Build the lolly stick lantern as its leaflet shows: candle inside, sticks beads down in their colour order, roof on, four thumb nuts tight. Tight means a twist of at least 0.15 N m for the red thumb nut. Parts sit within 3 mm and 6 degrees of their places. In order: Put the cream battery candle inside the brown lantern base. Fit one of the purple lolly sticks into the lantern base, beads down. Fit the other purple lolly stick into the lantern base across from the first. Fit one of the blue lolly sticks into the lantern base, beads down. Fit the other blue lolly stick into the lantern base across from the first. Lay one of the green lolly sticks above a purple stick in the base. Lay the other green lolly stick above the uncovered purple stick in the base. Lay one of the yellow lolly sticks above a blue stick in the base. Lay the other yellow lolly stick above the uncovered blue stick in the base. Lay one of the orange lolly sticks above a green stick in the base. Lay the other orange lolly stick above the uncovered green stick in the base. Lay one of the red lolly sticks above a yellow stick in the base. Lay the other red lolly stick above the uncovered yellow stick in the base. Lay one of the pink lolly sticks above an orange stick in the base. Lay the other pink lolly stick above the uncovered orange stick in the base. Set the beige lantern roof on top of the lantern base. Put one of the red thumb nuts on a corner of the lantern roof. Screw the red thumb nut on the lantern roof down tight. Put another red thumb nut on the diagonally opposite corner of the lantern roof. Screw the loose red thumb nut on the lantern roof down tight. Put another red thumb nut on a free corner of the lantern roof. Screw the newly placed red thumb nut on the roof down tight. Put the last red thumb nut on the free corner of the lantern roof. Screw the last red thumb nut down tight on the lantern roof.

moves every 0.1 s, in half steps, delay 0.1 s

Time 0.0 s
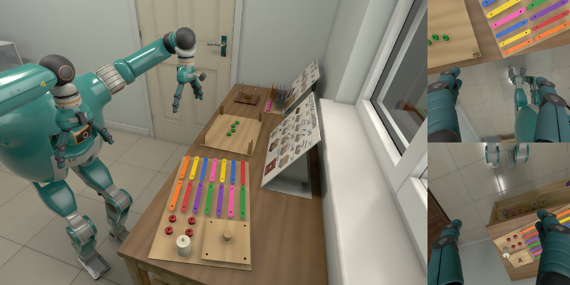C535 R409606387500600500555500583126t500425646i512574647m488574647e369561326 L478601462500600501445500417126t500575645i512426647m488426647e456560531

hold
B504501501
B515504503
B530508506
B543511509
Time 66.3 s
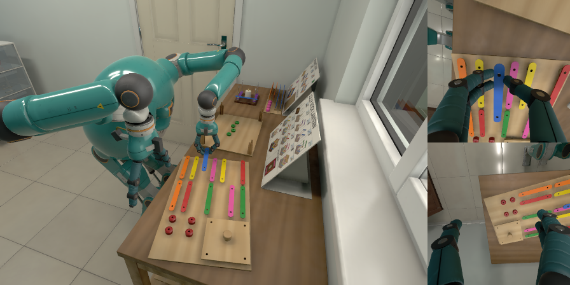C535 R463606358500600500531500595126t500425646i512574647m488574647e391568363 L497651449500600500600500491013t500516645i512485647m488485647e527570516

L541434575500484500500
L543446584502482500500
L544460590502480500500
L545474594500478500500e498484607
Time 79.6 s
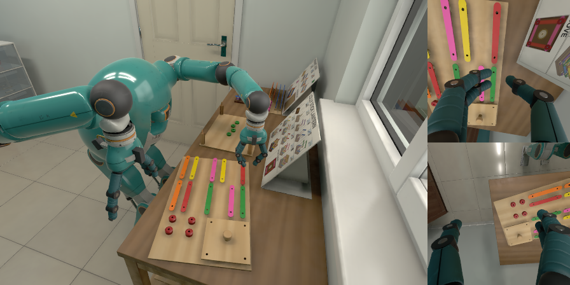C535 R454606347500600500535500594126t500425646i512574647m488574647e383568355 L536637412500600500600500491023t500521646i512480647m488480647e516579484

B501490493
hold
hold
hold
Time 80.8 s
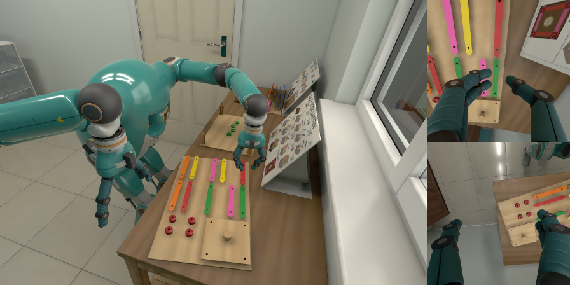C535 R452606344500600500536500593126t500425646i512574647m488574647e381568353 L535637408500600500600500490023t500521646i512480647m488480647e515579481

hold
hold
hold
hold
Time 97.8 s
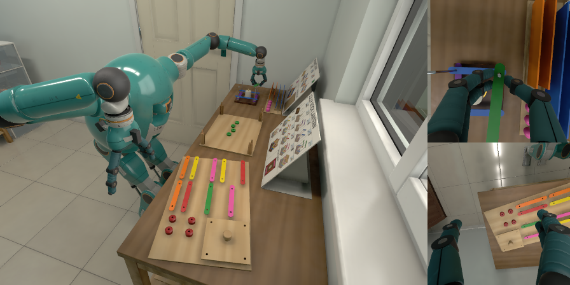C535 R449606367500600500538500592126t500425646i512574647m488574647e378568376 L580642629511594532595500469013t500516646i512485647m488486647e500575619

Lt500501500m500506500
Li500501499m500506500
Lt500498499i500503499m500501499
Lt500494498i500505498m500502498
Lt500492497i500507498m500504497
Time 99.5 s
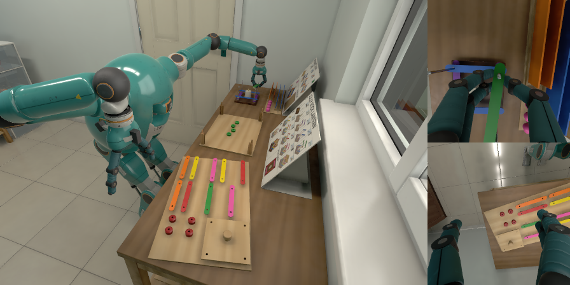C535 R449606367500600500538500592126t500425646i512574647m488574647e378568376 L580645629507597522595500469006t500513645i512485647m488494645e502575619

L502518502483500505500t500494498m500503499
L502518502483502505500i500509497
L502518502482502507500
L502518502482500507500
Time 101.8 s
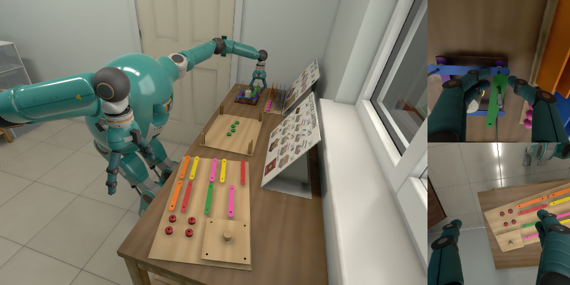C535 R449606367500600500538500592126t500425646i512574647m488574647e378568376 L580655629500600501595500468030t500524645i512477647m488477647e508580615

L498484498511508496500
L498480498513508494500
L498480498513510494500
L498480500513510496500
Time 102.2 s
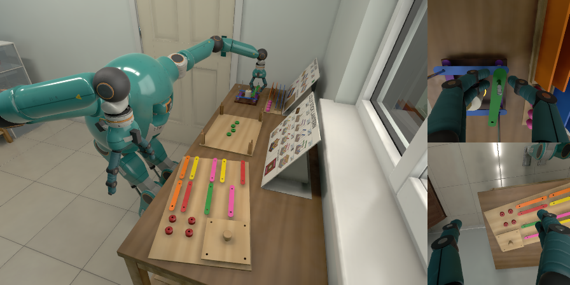C535 R449606367500600500538500592126t500425646i512574647m488574647e378568376 L580651629503600508593500463031t500525645i512477647m488477647e505578617

L498482500511508496500
L498486498507506495500
L498492498505504497500
hold
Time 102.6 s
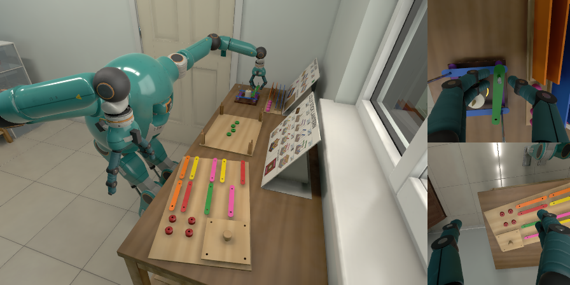C535 R449606367500600500538500592126t500425646i512574647m488574647e378568376 L580648629508598516590500457031t500525645i512477647m488477647e502575619

hold
Lt500496500i500504500m500505500
Lt500495500i500505500m500506500
Li500505500
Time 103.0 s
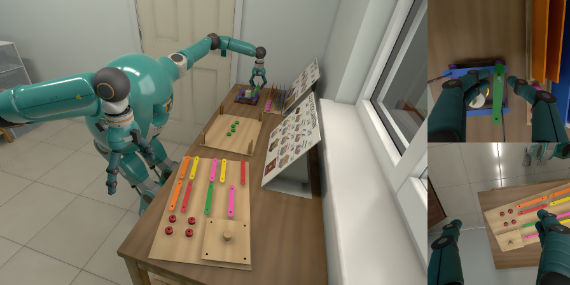C535 R449606367500600500538500592126t500425646i512574647m488574647e378568376 L579647629508598517590500456027t500523645i512478647m488479647e501575619

Lt500495500i500505500m500506500
Lt500495500i500505500m500506500
Lt500495500i500505500m500506500
Lt500498500i500505500m500503500
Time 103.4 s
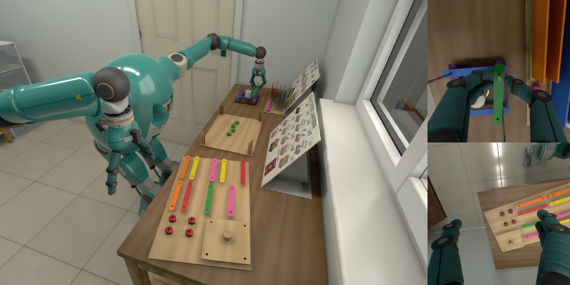C535 R449606367500600500538500592126t500425646i512574647m488574647e378568376 L579647629508598517590500457017t500518645i512483647m488484647e501575619

Li500501499
Lt500495498i500503499m500505498
Lt500491497i500505498m500508497
Lt500490496i500507497m500508496
Lm500509497
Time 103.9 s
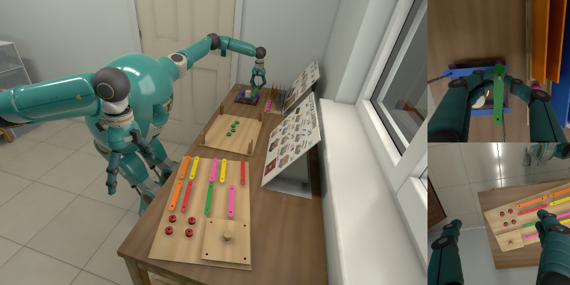C535 R449606367500600500538500592126t500425646i512574647m488574647e378568376 L579647629508598517590500456014t500516646i512485647m488486647e501575619

Li500507498
Li500507498m500505498
hold
L498498500
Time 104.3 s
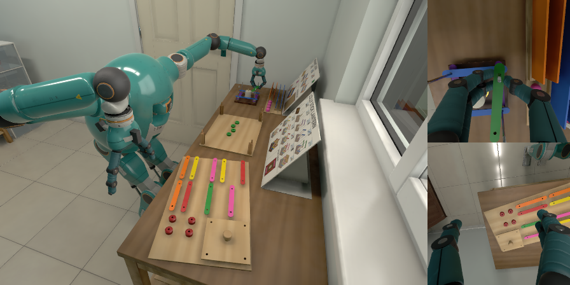C535 R449606367500600500538500592126t500425646i512574647m488574647e378568376 L580647629508598517590500456011t500515645i512485646m488489646e501575619

L498490500
L500480500t500494498i500507498m500504499
L500472500t500497499i500506498m500501500
L500470500
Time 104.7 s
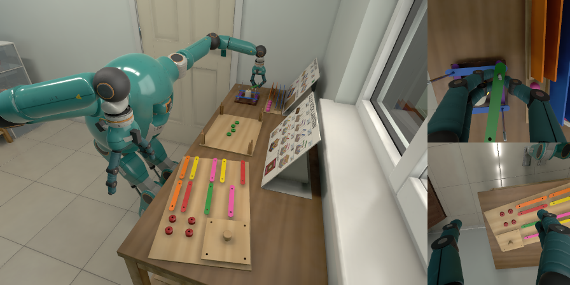C535 R449606367500600500538500592126t500425646i512574647m488574647e378568376 L579645629508598517590500456008t500513644i512486646m488491645e501575619

L500468500
L500470500t500496499m500501500
L500470500t500495498i500507497m500502499
L500472500495500503500t500494498i500508497m500503499
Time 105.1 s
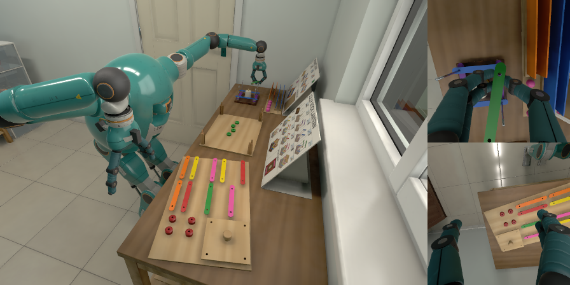C535 R449606367500600500538500592126t500425646i512574647m488574647e378568376 L579638629508598517590500456008t500514645i512486646m488491645e500574619

L502478500489500506500
L502484500484500507500t500496499i500506498m500501500
L500492500489502506500
Lt500501501i500500501m500499501
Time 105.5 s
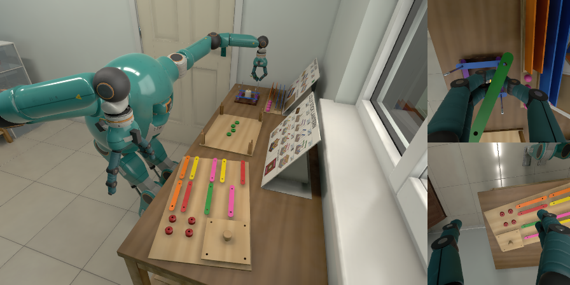C535 R449606367500600500538500592126t500425646i512574647m488574647e378568376 L579633629504600509590500457000t500510643i512491644m488493645e502574618

L500500502500500500500t500501500
Lt500499502i500501502m500502502
Lm500503501
Li500503501m500504501
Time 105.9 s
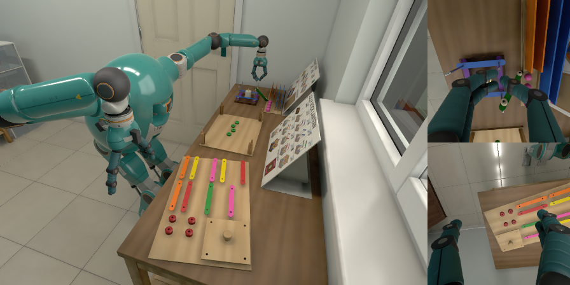C535 R449606367500600500538500592126t500425646i512574647m488574647e378568376 L579633629504600508590500456001t500510645i512491646m488493647e503574618

Lt500496500i500505500
Lt500497499i500502499m500502499
Lt500494498i500504498m500505498
L502500498500506500500t500496498m500503498
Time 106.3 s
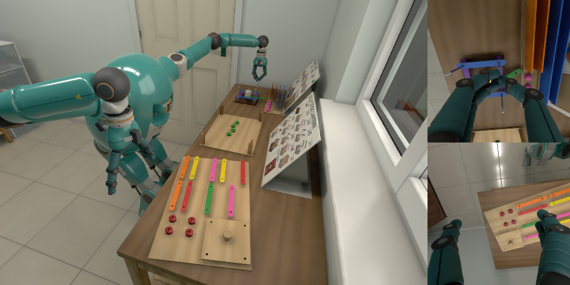C535 R449606367500600500538500592126t500425646i512574647m488574647e378568376 L579633629504600508590500456000t500507645i512495646m488496647e503574618

L505500493500516500500t500503499i500495500m500496499
L506500489498526502500t500512500i500487501m500487500
L507502485498534502500t500515501i500485501m500483501
L509502485498538502500i500488501
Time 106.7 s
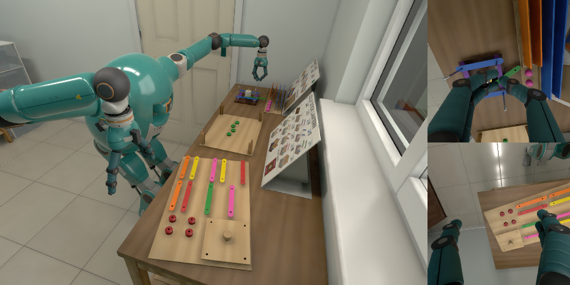C535 R449606367500600500538500592126t500425646i512574647m488574647e378568376 L580633627504600507584500446000t500509644i512491646m488493646e503574617

L509500485498538502500t500507501
L509500485498536502500m500497500
L509500485498536502500
L509500485499536504500
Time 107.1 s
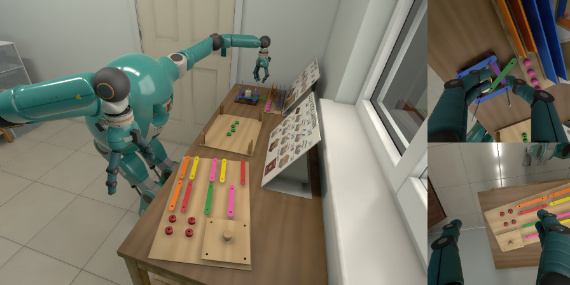C535 R449606367500600500538500592126t500425646i512574647m488574647e378568376 L582633624504600503563500423024t500521646i512480647m488480647e505575616

L509500485499536504500
L509500485498536502500
L509502485498538502500
L509502487500536502500e512498488
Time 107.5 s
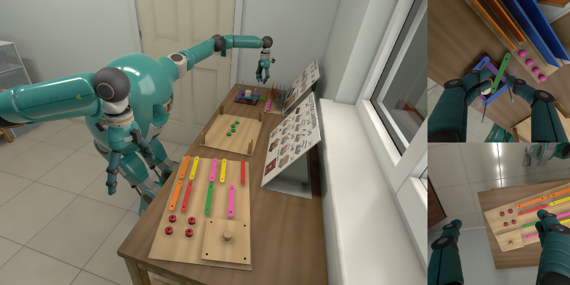C535 R449606367500600500538500592126t500425646i512574647m488574647e378568376 L584633620503600501539500408025t500522646i512480647m488480647e508576614

L509500485500536502500e515496487
L509500485500536502500
L507502487500532502500
L506500491500524502500
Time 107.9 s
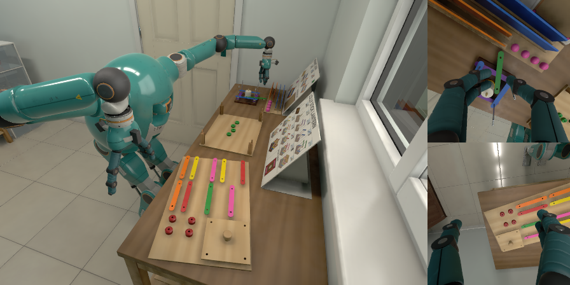C535 R449606367500600500538500592126t500425646i512574647m488574647e378568376 L586634617501600500512500401025t500522646i512480647m488480647e511576611

hold
L500500498
hold
L500500500
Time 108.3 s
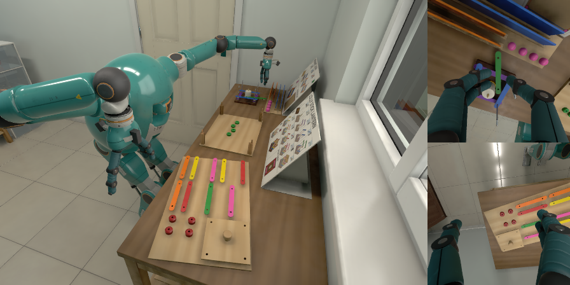C535 R449606367500600500538500592126t500425646i512574647m488574647e378568376 L587634616500600500505500400025t500522646i512480647m488480647e512577610

hold
hold
L508514500503498507500t500499500i500501500m500501500
L516530499504494513500
L516546499503494515500
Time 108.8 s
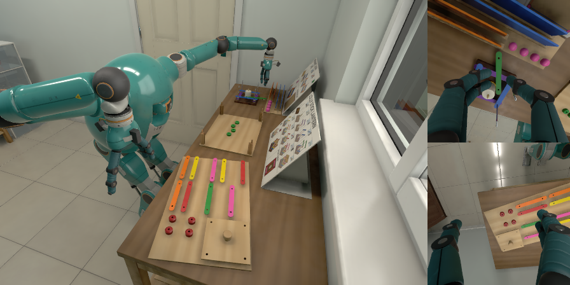C535 R449606367500600500538500592126t500425646i512574647m488574647e378568376 L588636616497600501506501400024t500521646i512480647m488480647e514577608

L512554500504494511500
L506560501503496507500
L498558502
L496550501
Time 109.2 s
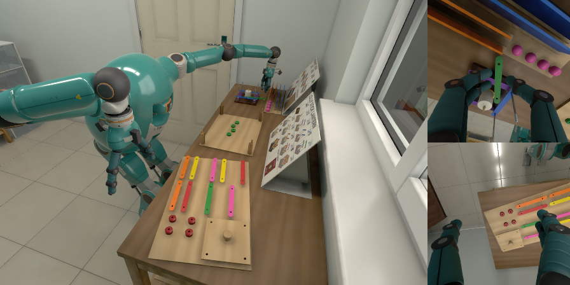C535 R449606367500600500538500592126t500425646i512574647m488574647e378568376 L589648616489599502510503401023t500521646i512480647m488481647e523585599

L496538501
L498522502
hold
L500500500
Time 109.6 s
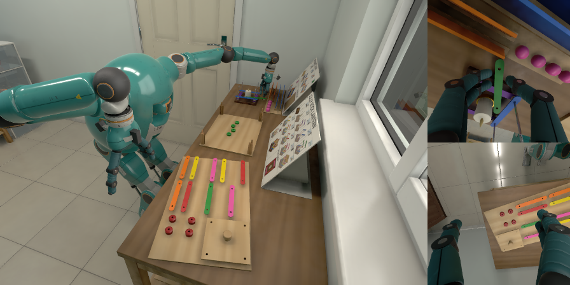C535 R449606367500600500538500592126t500425646i512574647m488574647e378568376 L589655617489599503510504401023t500521646i512481647m488481647e522588600

hold
hold
L500510500
L500522500498500500500
L498528500
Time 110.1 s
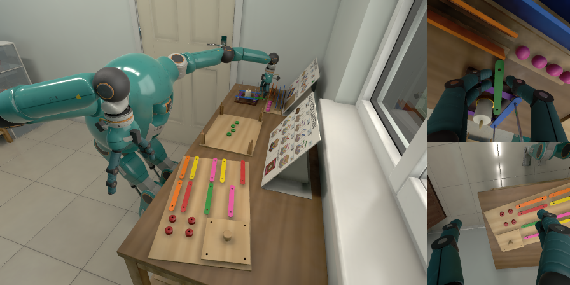C535 R449606367500600500538500592126t500425646i512574647m488574647e378568376 L589656617489599502510503401023t500521646i512481647m488481647e522589600

L498526500t500495500i500504500m500504500
L498518500i500505500m500505500
L500510500t500495500i500505500m500505500
L500504500t500495500i500505500m500505500
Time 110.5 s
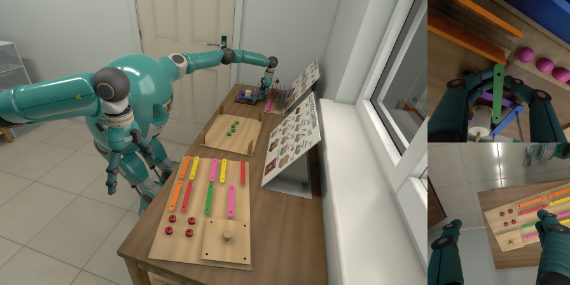C535 R449606367500600500538500592126t500425646i512574647m488574647e378568376 L588661617490599502510503400016t500517646i512484647m488484647e522591601

Lt500499500i500503500m500501500
Lt500496498i500503499m500503499
Lt500493497i500506498m500506498
Lt500496500i500504500m500504500
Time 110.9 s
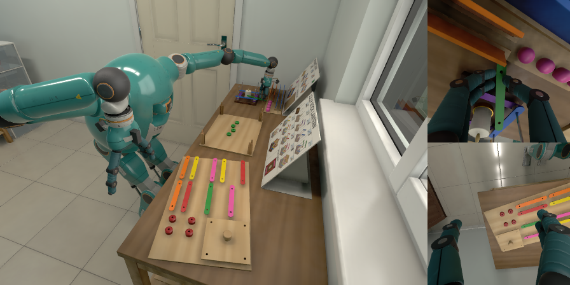C535 R449606367500600500538500592126t500425646i512574647m488574647e378568376 L588661617490599502510503400010t500514645i512487647m488486647e522591600

Lt500497501i500504500m500504500
Lt500503502i500503501m500498501
Lt500503500i500504500
Lt500500499i500499500m500501500
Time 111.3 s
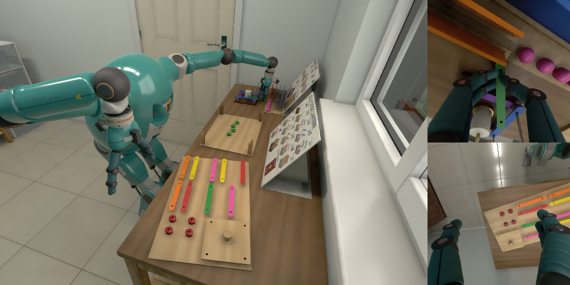C535 R449606367500600500538500592126t500425646i512574647m488574647e378568376 L588661617490599502510503400004t500512646i512492647m488489647e522591600

L500498500t500499500
L500492500t500503500i500492500m500498500
L502484500t500510500i500488500m500491500
L502480500
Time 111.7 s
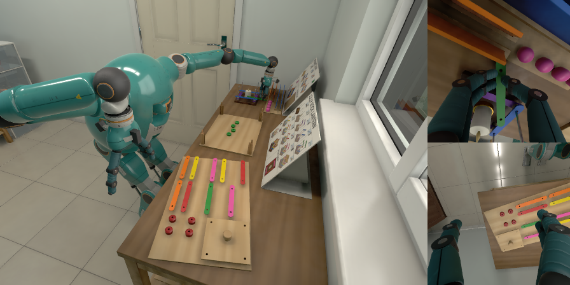C535 R449606367500600500538500592126t500425646i512574647m488574647e378568376 L588661617490599502509503400005t500512645i512490646m488489647e522591601

L502480498
L502478498
L502482500
L500490500
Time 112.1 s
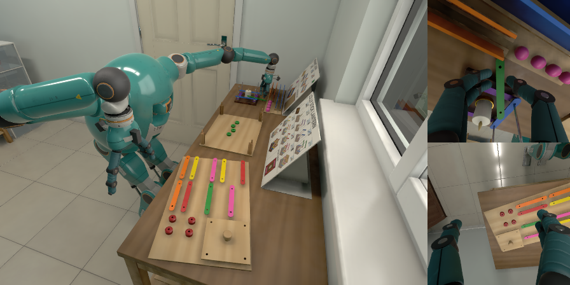C535 R449606367500600500538500592126t500425646i512574647m488574647e378568376 L589655616490599502510503400024t500522645i512480646m488480647e522589600

L500496500
hold
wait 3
L500500498
L499500494 B500502500
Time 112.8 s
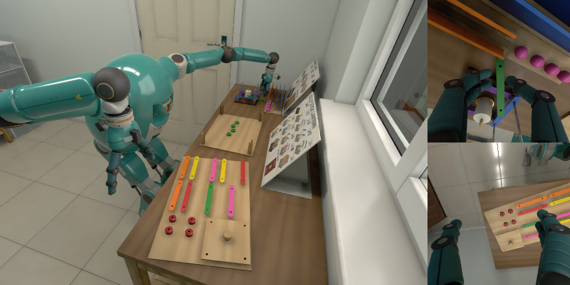C535 R449606367500600500538500592126t500425646i512574647m488574647e378568376 L589655616490599502510503400025t500522645i512480646m488480647e522589600

L496500489 B500505500
L494500489 B499507500
L495500485 B499509500
L494500478 B499511500
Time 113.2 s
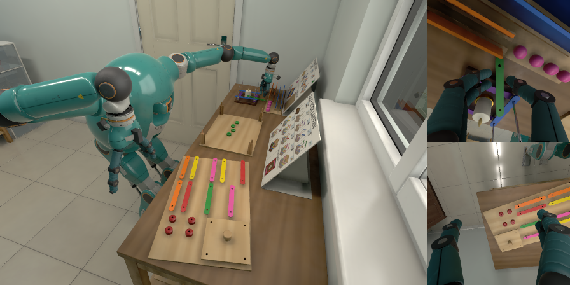C535 R450606368500600500538500592126t500425646i512574647m488574647e379568378 L589654616490599502510503400025t500522645i512480646m488480647e521587604

L493500474 B499513500
L491502474 B499514500
L491500474 B499515500
L491500472 B499515500
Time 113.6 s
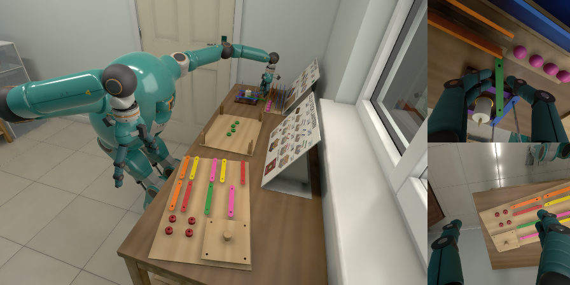C535 R452606374500600500538500592126t500425646i512574647m488574647e380568383 L589655616490599502510503400025t500522645i512480646m488480647e521585611

L491500472 B499515500
L491500472 B499514500
L491500474 B499513500
L492498476 B499512500
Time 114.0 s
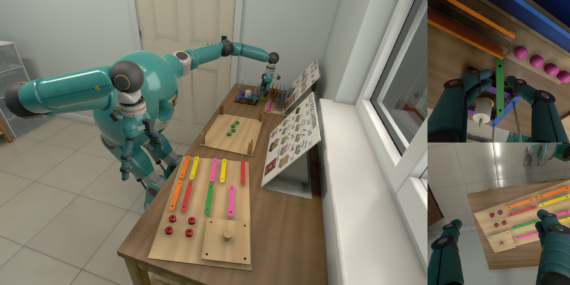C535 R454606379500600500538500592126t500425646i512574647m488574647e383568389 L589655616490599502510503401025t500522645i512480646m488480647e521584620

L494498478 B499511500
L495500485 B499509500
L496500489 B500506500
L496498491 B500504500
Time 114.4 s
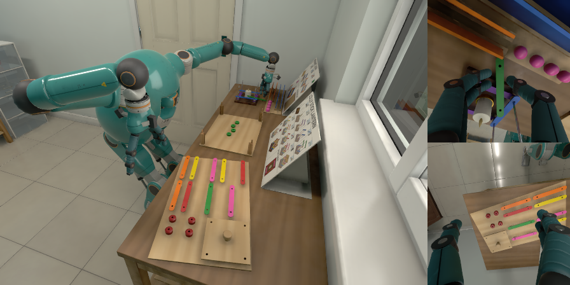C535 R455606385500600500538500592126t500425646i512574647m488574647e384568394 L589655616490599502510503401025t500522645i512480646m488480647e522583625

hold
L500500498
hold
hold
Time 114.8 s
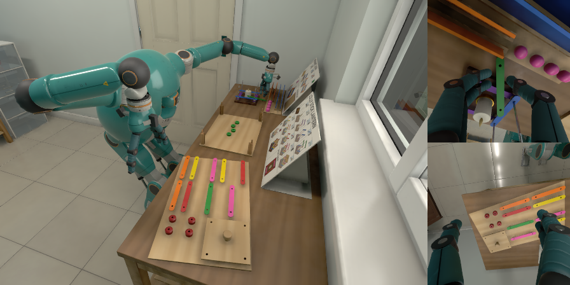C535 R456606385500600500538500592126t500425646i512574647m488574647e384568395 L589654616490599502510503400025t500522645i512480646m488480647e522583626

hold
hold
L502504498503498507500t500499500i500501500m500502499
L507510497508498514500t500495499i500504499m500505499
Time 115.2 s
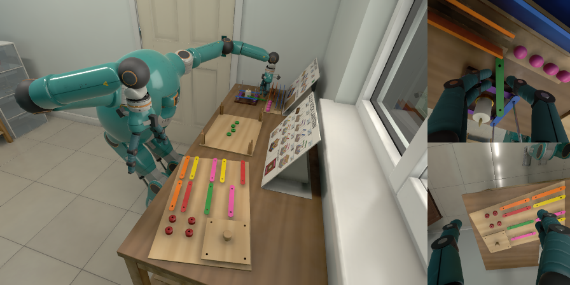C535 R456606385500600500538500592126t500425646i512574647m488574647e384568395 L589654616489599502510503401025t500522645i512480646m488480647e522583626

L509514496511496518500t500499500i500501500m500502500
L509514498511496518500m500499500
L507514497511496518500
L505510497509498516500
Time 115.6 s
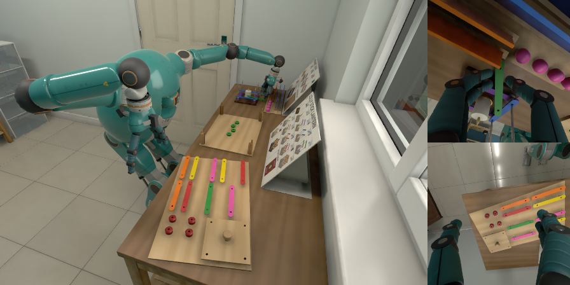C535 R456606385500600500538500592126t500425646i512574647m488574647e384568395 L590657616476597508512511401021t500520645i512482646m488482646e530588617

L502506498i500499500
L502502500502500502500
hold
hold
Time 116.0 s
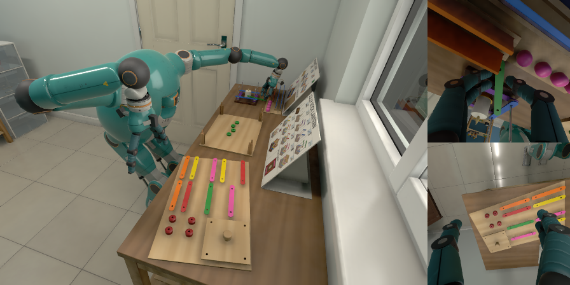C535 R456606385500600500538500592126t500425646i512574647m488574647e384568395 L591658615470595511512515402023t500520645i512481646m488481646e534591609

hold
L498510502500498500500
L497520504498498502500
L495524503
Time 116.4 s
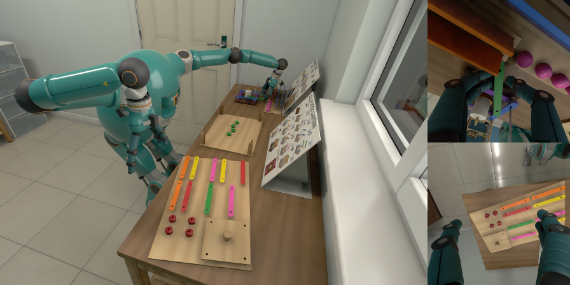C535 R456606385500600500538500592126t500425646i512574647m488574647e384568395 L590660616470595511512515402023t500520645i512481646m488481646e534592609

L496520501
L496514501
L498508502
L498504502
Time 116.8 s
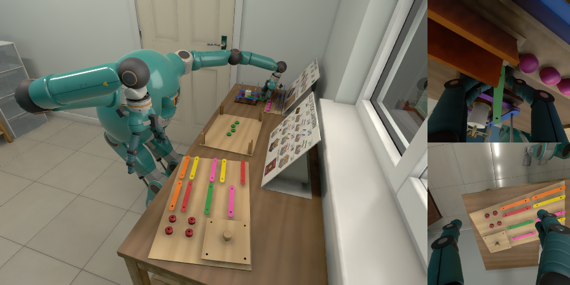C535 R456606385500600500538500592126t500425646i512574647m488574647e384568395 L590663616469595510512514402023t500520645i512481646m488481646e534594609

hold
L500500500
hold
Lt500496500i500504500m500504500
hold
Li500504500m500504500
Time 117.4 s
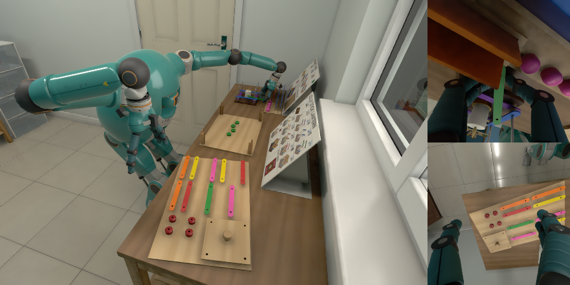C535 R456606385500600500538500592126t500425646i512574647m488574647e384568395 L589664616469595510512514402023t500520645i512481646m488481646e534594609

Lt500496500i500505500m500504500
Lt500501500m500505500
Lt500499500i500501500m500501500
Lt500496499i500502499m500502499
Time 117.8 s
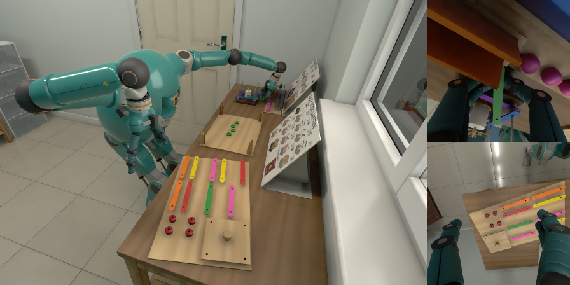C535 R456606385500600500538500592126t500425646i512574647m488574647e384568395 L589664616469595510512514402015t500517645i512485647m488484647e534594609

Lt500491497i500503498m500503498
Lt500491497i500505498m500505498
Li500506498m500506498
Lt500492497i500507498m500507498
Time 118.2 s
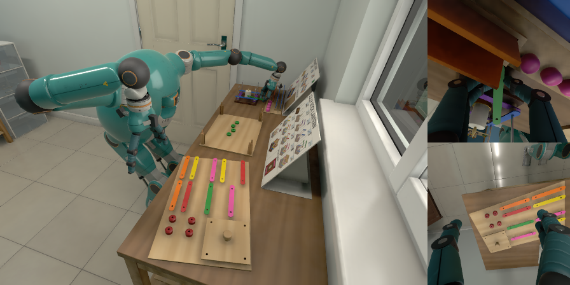C535 R456606385500600500538500592126t500425646i512574647m488574647e384568395 L589664616469595510512514402014t500516645i512485646m488485646e534594609

hold
hold
L500490500
L500480500
L500474500
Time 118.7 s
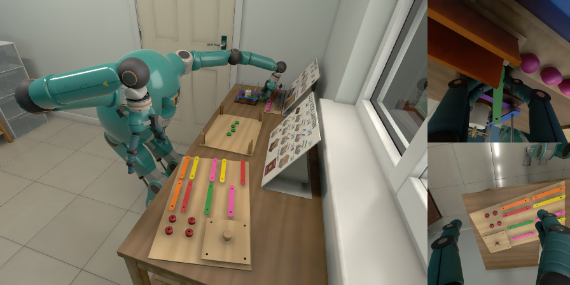C535 R456606385500600500538500592126t500425646i512574647m488574647e384568395 L589664616469595510512514402013t500516645i512485646m488485647e534594610

L500472500
L500466500499500496500
L498460500498500491500
L498452502496500487500
